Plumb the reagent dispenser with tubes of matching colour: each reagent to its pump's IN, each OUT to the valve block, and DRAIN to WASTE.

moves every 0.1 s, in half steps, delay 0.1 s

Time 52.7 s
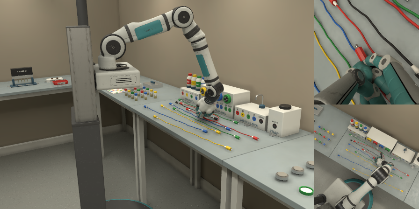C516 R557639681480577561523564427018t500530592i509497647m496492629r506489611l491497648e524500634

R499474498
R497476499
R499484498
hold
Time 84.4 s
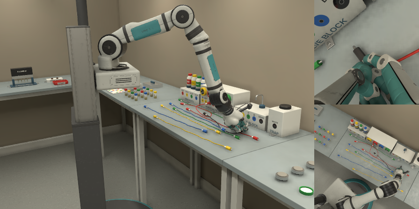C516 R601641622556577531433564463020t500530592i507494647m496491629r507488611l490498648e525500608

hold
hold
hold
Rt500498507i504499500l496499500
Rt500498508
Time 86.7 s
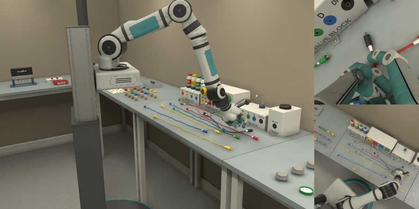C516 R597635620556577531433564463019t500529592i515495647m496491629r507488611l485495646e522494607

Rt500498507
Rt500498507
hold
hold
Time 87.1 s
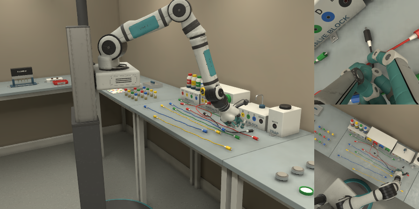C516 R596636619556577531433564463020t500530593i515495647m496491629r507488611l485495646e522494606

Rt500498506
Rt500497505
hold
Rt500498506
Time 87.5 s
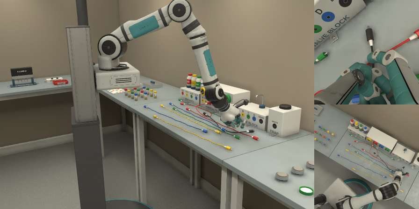C516 R596636619556577531433564463019t500529592i515495647m496491629r507488611l485495646e522494606

Rt500498507
hold
Rt500498507
Rt500498507
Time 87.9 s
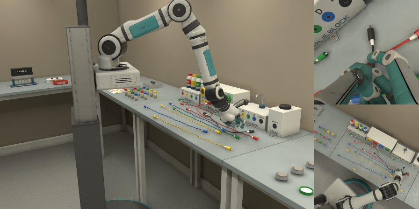C516 R596636619556577531433564463020t500530593i515495647m496491629r507487611l485495646e522494606

hold
hold
Rt500498506
Rt500497505
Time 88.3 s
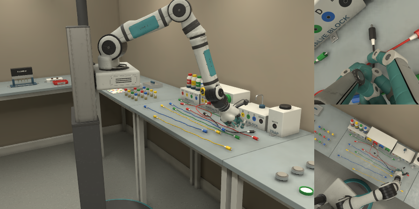C516 R596636619556577531433564463019t500530592i515495647m496491629r507488611l485495646e522494606

R500498500
R504500500500504500500t500498506
R511502498500510500500t500498507
R518506499500518500500
R525508499500524500500t500498507
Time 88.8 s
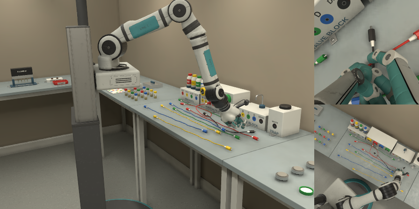C516 R599637619558577527430564468019t500530593i515495647m496491629r507488611l485495646e523495608

R528508500500526500500t500498507
R528508500500524500500
R525510499500522500500
R521512499499518498500t500498506
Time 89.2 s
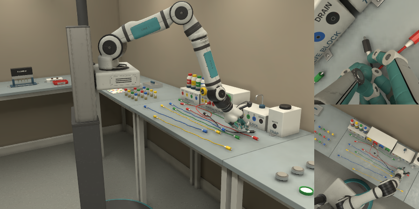C516 R604639619561577518426564479019t500530593i515495647m496491629r507488611l485495646e525498612

R512514500499510498500t500497505
R505514501
R500508500t500498506
R500500500
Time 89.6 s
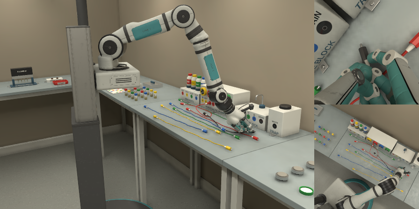C516 R607642619563577513425564484019t500529592i515495647m496491629r507488611l485495646e526501613

Rt500498507
Rt500498507
Rt500498507
hold
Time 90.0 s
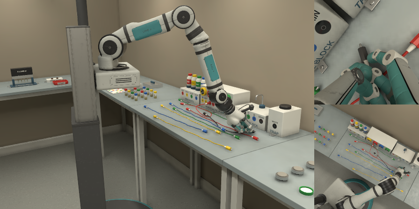C516 R607642619563577513425564484020t500530594i515495647m496491629r507488611l485495646e526501613

R499498498i497501500l504501500
Rt500498506
Rt500497505i497501500
Ri497501500l504501500
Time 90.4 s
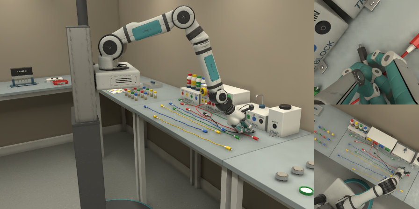C516 R607642619563577513425564484019t500530592i513496647m496491629r507488611l488496647e526501613

Rt500497506i497501500l504501500
Ri497501500
Rt500498507i497502499l504501499
Rt500498507i497502499
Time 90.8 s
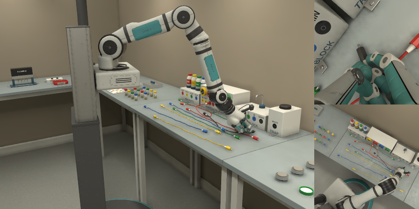C516 R607642619563577513425564484019t500529593i511497647m496491629r507488611l490497647e526501613

Rt500499507i497501499l503502499
Ri496501499l503502499
Ri496500499
Rt500497505i496499499l504503498
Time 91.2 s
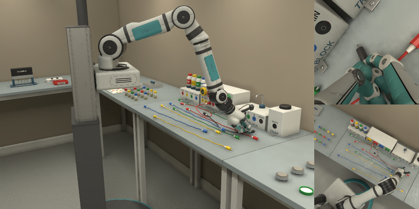C516 R607642619563577513425564484019t500530593i510498647m496492629r507488611l491497647e526501613

Ri495499499l505502498
hold
hold
R500498500
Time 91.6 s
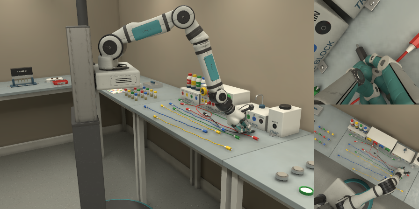C516 R607642619563577513425564484019t500530592i509497648m496491629r507488611l491497648e526501613

R500496500
R500492500
R498488501
R497482499
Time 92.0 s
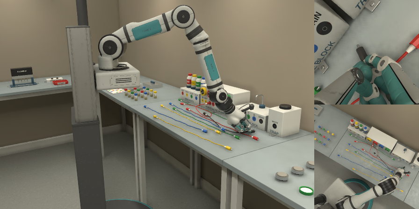C516 R607641619563577513425564484019t500529593i509497648m496491629r507488611l491498648e525500613

R497478499
R497474499
R500474500
R500476500
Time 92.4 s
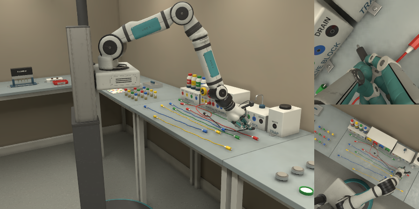C516 R607636619563577513425564484019t500530592i509496648m496491629r507488611l491499648e524496613

R497486499
hold
hold
hold
hold
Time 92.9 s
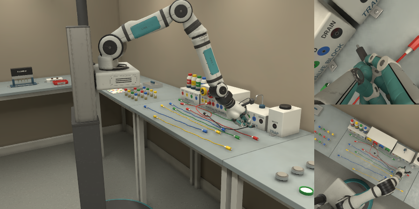C516 R607634619563577513425564484019t500529593i509496648m496491629r507487611l491499648e523494613

R499506498
R499516498
R497522499
R498522501
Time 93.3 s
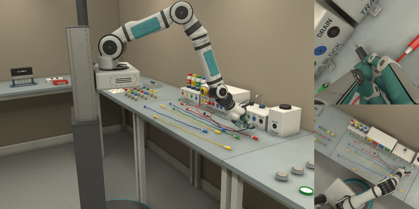C516 R607638619563577513425564484019t500529592i509496648m496491629r507488611l491499648e524497613

R498520501
R500516500
R499510498
hold
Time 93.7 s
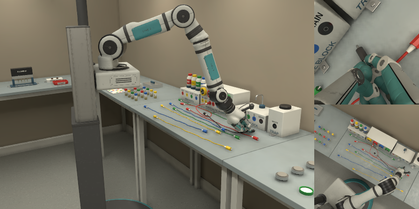C516 R607641619563577513425564484019t500529592i508496648m496491629r507488611l493499647e526500613

hold
hold
Rt500499508i504499501l497499501
hold
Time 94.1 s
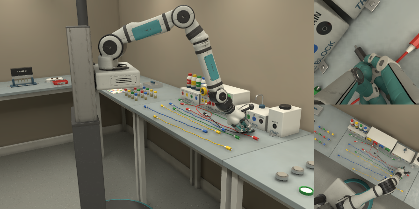C516 R607641619563577513425564484019t500530593i509495648m496491629r507488611l492499647e526500613

Rt500498506
Ri503499501l496499501
Ri504499500l497498500
Rl497498501
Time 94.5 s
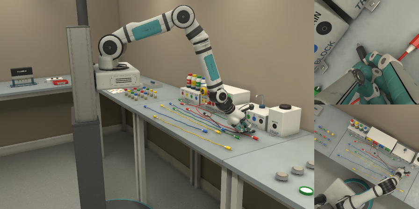C516 R607641619563577513425564484019t500530592i513494649m496492629r507488611l489497648e526500613

Ri504500500l497498500
Rt500498507i504500500l497498500
Rt500498507l497499500
Rt500498507l497499500
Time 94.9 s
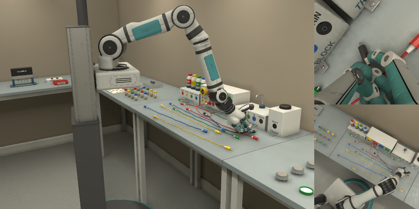C516 R607641619563577513425564484019t500530594i517494649m496491629r507488611l486495648e526500613

Ri500500499l497499500
hold
Rt500498506l500500499
Rt500497505i499501498
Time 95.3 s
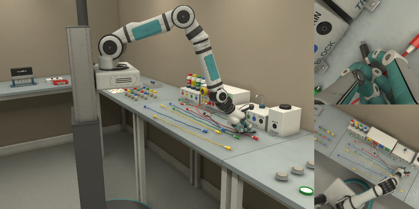C516 R607641619563577513425564484019t500530593i516494648m496492629r507488611l484495648e526500613

Ri499501499
R497494499t500498506l501500499
R497484499
R493474500t500498507
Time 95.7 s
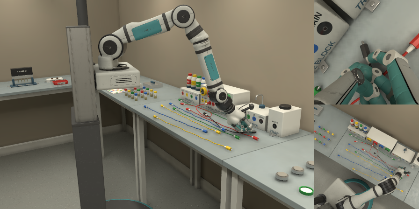C516 R607640619563577513425564484019t500530593i516495647m496491629r507488611l485495647e525499613

R482472497t500498507
R471476494t500498507
R471486494
R478494494500502500500
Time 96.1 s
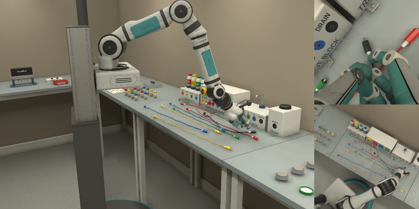C516 R602635618563576513425564484019t500530593i516495647m496492629r507488611l485495646e523494613

Rt500498506
R495498499t500497505
hold
hold
R510504501t500498507
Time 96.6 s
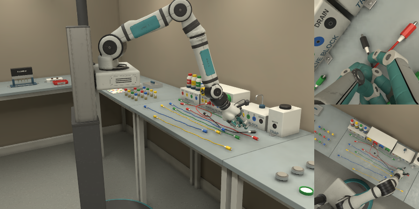C516 R601636618563577513425564485019t500529592i516495647m496492629r507488611l485495646e523493613

R522512501
R529520501500502500500t500499507
R531522500500504500500t500498507
R522520501
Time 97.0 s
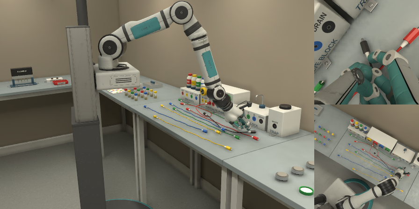C516 R606639618563577512425564485019t500530594i516495647m496491629r507488611l485495646e525499613

R510516501t500498506
R502510499t500498506
Rt500497505
hold
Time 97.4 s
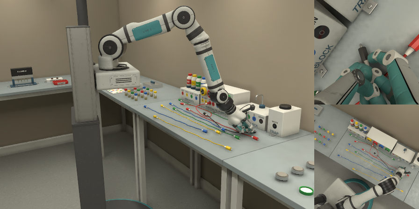C516 R608642618563577512425564486019t500530592i516495647m496492629r507488611l485495646e526501613

hold
Rt500498507i496501500l503501500
hold
Rt500499508l503501500
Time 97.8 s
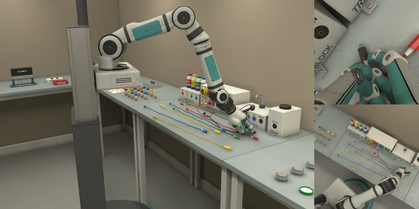C516 R608642618563577512425564486019t500530593i513496647m496491629r507488611l487496647e526501613

Ri496501500l503501500
Ri496501500l503501500
Rl503501500
Rt500497505l503501499
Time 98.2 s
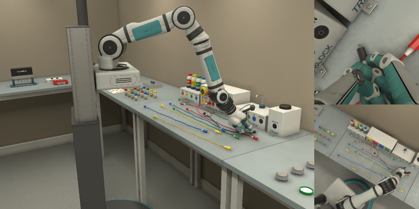C516 R608642618563577512425564486019t500530593i510497648m496492629r507488611l489496647e526501613

Ri496501499l503501500
Ri496501499l503502499
Ri495501499
Ri494501497l504502499
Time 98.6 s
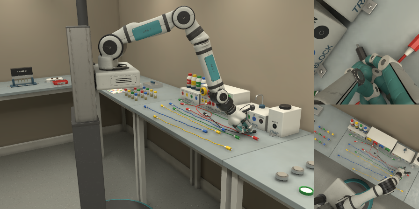C516 R608642618563577512425564486019t500530592i509497648m496492629r507488611l490497648e526501613

Rt500498507
Ri497500498l504501499
R498498501t500498507i498500498l506501497
Rl508501496
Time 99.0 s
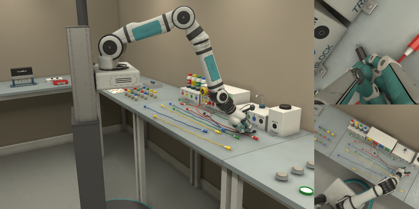C516 R608642618563577512425564486019t500530594i509497648m496491629r507488611l490497648e526501613

R499494498
R499492498
R499488498
R498484501
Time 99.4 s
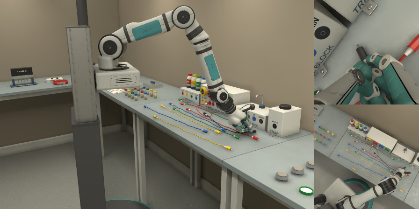C516 R608641618563577512425564486019t500530593i510497648m496492629r507488611l492497647e526500613

R498478501
R497474499
R499472498
R499474498
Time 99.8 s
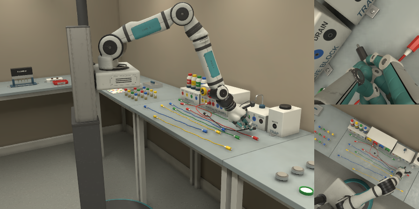C516 R608635618563577512425564486019t500530594i510497648m496491629r507488611l492497647e524496614

hold
R500494500
hold
hold
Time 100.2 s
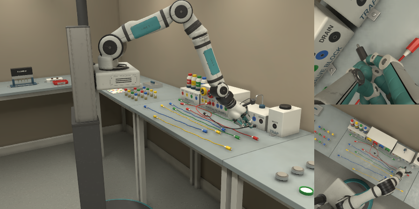C516 R608634618563577512425564486019t500530593i511497648m496492629r507488611l492497647e523495614

R496484498502494499500
R496470498504486500500
R498470501505478501500
R501482506503472505500
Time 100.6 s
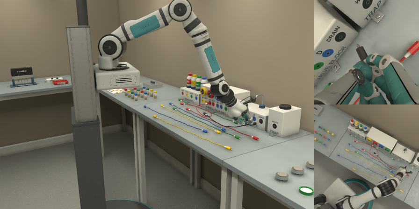C516 R608630618562576519426564480019t500530593i511497648m496491629r507488611l492497647e522492611

R514496512500470504500
R527506514499472503500
R527508514498478501500
R518506510497484499500
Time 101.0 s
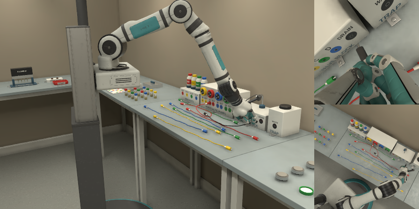C516 R613631621555578530430562466019t500530594i511497648m496491629r507488611l492497647e523496609

R509502507
hold
hold
hold
R504496502500498500500
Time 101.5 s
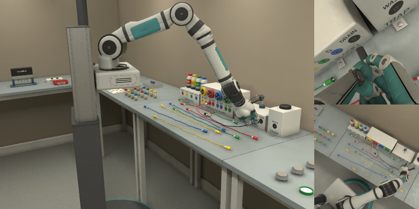C516 R614631622554578531431563463019t500530593i511497648m496492629r507488611l492497647e524497609

R508496505499498503500
R510498506
R509498507
R508498505
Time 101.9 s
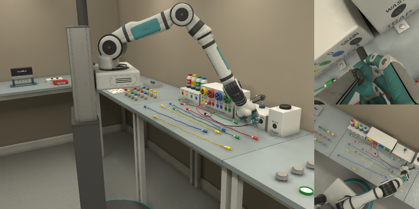C516 R616631623553579532431561462019t500530594i511497648m496491629r507488611l492497647e525498610

R505498504501500497500
R503498505507500489500
R507498508513500478500
R510498506516500472500t500497505
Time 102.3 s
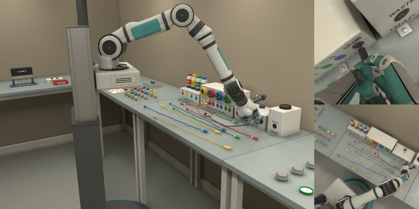C516 R617631624557575534434566464019t500530593i511500647m496492629r507488611l492499647e525500609

R513498506515500470500i496496499l503498499
R512496505509500480500t500498506i498494500l502496500
R510498506i499493501l501494501
hold
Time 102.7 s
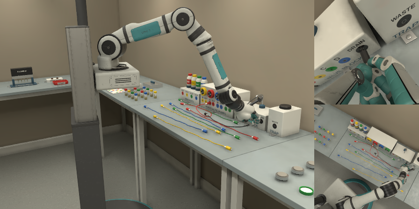C516 R618631624567563539445578470019t500530593i510502646m496492629r507488611l492502646e526503607

Rt500498507
R509496507501500495500i500494501m491491483r505495482l500494501
R512496509510500482500
R517494513517498469500i501494502l499494502
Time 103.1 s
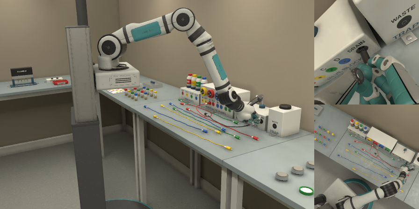C516 R619631625569561540447579471020t500530593i510503646m496491628r507488610l492502646e526505607

R522494513517498469500m491492484l499493502
R528492516513500476500i498494501l503495500
R535490519509500483500i498493501m491492484
R537490522
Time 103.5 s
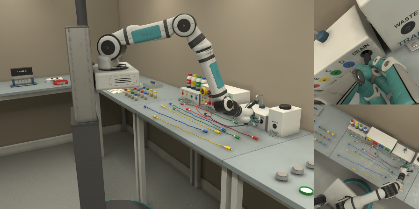C516 R620630626578543545462590480021t500530592i510508645m496490627r507488610l492508645e528511605

R534488522
hold
Rm491492484
hold
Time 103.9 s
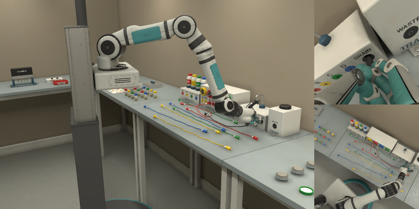C516 R621629626578543545462590480021t500530593i511512643m496490627r507487609l492512643e528511605

R525494515m491492484
R517498509
R507504503499498498500
R495504499492498514500
R488502495484500528500
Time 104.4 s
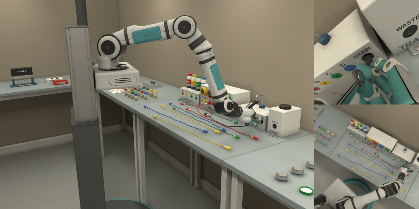C516 R620630626577545545460589479021t500530591i510506645m496490627r507488609l492506645e528509605

R491500496487500522500i497495500l503496500
Ri496500499l503501499
Ri496502498l502504499
R497498499i497502498l501504499
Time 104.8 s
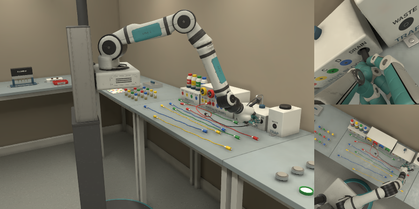C516 R619631625571557542450582473021t500530592i509500647m496490626r507487609l493500647e527505606

Ri508497500l490496501
Ri511496501
Ri510496501m491493484l490494501
Ri505497501l494496500
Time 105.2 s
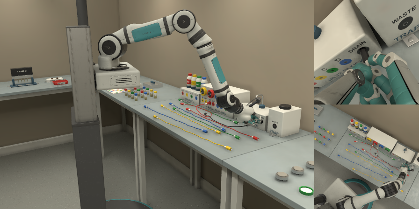C516 R619631625571557542450582473021t500530591i518497647m496490626r507488609l484496647e527505606

Ri499498500l499498500
Rl501499499
Ri497499500
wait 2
Ri499500499m491493483
